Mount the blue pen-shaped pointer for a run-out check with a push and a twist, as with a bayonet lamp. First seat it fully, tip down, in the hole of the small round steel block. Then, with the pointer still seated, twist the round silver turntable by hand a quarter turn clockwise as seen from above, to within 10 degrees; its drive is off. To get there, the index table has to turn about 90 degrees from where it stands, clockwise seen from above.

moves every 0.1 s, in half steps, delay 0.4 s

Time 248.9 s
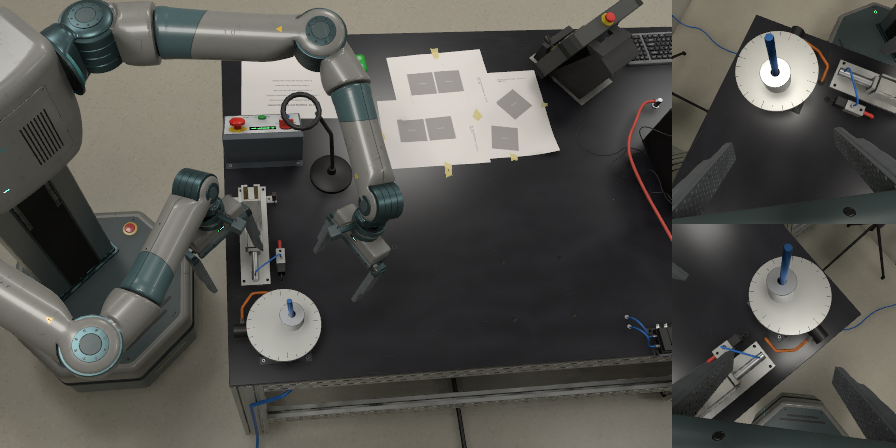C565 R473858383523595479433500425128e419797322 L529858381476595481439500579128e512769469

hold
hold
hold
hold
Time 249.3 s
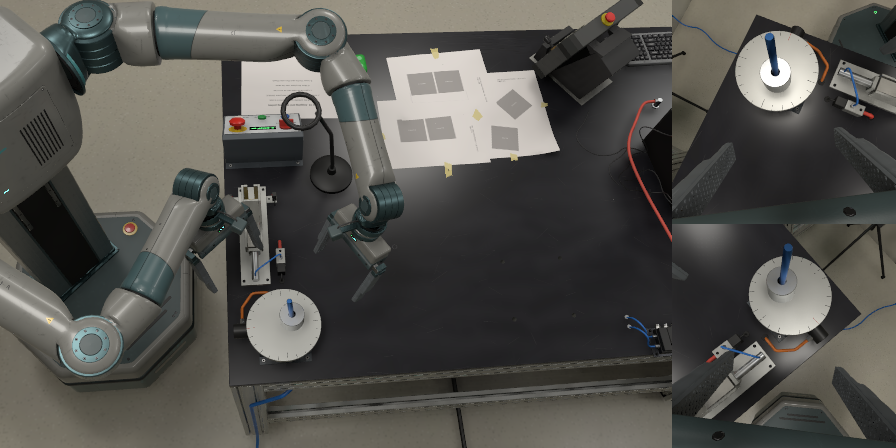C565 R474858383523595479433500425128e419797322 L529858381476595481439500579128e512769469

hold
hold
hold
hold
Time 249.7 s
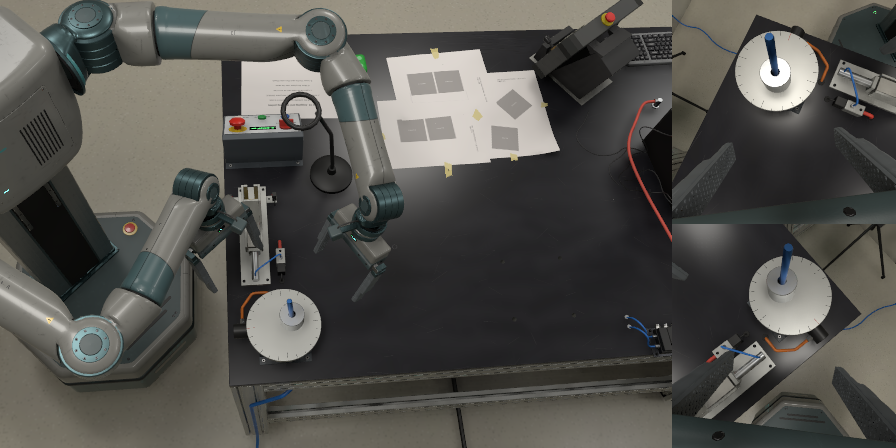C565 R474858383523595479433500425128e419797322 L529858381476595481439500579128e512769469

done
